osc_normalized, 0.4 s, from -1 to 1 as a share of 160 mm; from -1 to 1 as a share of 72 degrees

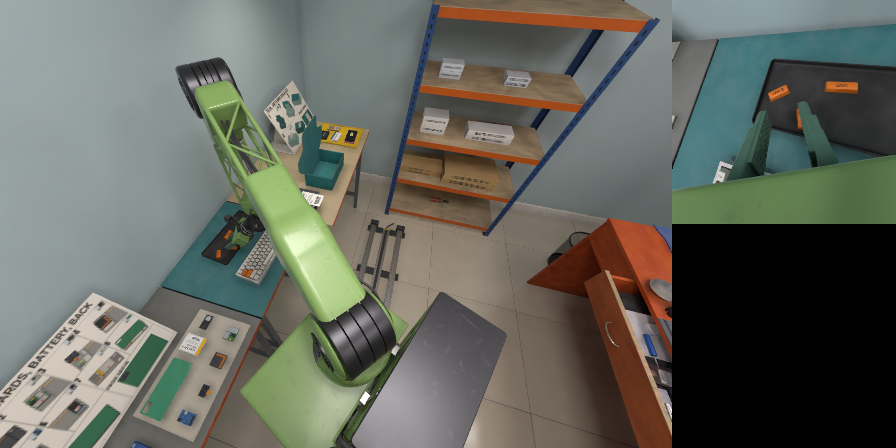R 748 -41 67, 52 51 -68, 68 -73 -3, 36. Base. Camera -12 137 992, 40 -48 -78, -77 -64 0

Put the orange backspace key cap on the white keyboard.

[0.118, -0.039, -0.131, -0.016, -0.009, -0.096, 0.31, 0.000, 0.000, 0.000]
